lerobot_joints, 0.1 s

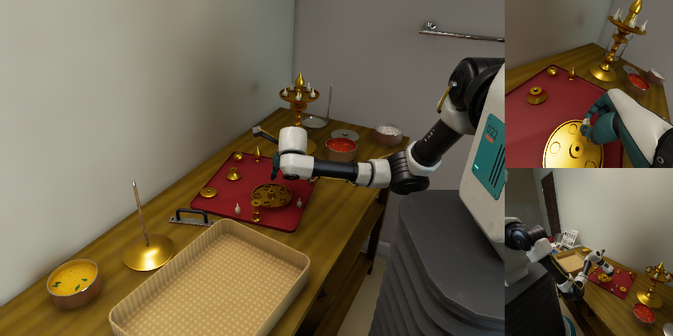R joints 3 27 101 -13 -98 111, 396 -492 69, 30 -9 -95, -28 -96 0, 4, tips 15 33 124, 16 60 125, 7 44 66, -10 41 60, -22 41 54. Torso joints 362. Base. Camera 423 505 728, 4 -84 -54, -100 -3 -2
{"j1.pos": 2.9, "j2.pos": 27.3, "j3.pos": 101.0, "j4.pos": -13.5, "j5.pos": -97.7, "j6.pos": 110.7, "grip.pos": 4, "thumb_x.pos": 15.2, "thumb_y.pos": 33.3, "thumb_z.pos": 124.5, "index_x.pos": 15.8, "index_y.pos": 60.0, "index_z.pos": 125.1, "middle_x.pos": 6.6, "middle_y.pos": 44.1, "middle_z.pos": 66.0, "ring_x.pos": -9.6, "ring_y.pos": 40.9, "ring_z.pos": 59.8, "little_x.pos": -21.5, "little_y.pos": 40.7, "little_z.pos": 54.0, "t1.pos": 361.6, "forward.pos": 0.0, "left.pos": 0.0, "turn_left.pos": 0.0}

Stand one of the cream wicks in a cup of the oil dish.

{"j1.pos": -2.8, "j2.pos": 21.9, "j3.pos": 109.6, "j4.pos": -18.6, "j5.pos": -97.4, "j6.pos": 106.1, "grip.pos": 0, "thumb_x.pos": 15.2, "thumb_y.pos": 39.2, "thumb_z.pos": 122.4, "index_x.pos": 16.5, "index_y.pos": 55.1, "index_z.pos": 123.9, "middle_x.pos": 6.6, "middle_y.pos": 44.1, "middle_z.pos": 65.9, "ring_x.pos": -9.7, "ring_y.pos": 40.6, "ring_z.pos": 59.9, "little_x.pos": -20.9, "little_y.pos": 40.3, "little_z.pos": 54.2, "t1.pos": 361.6, "forward.pos": -0.1, "left.pos": 0.0, "turn_left.pos": 0.0}
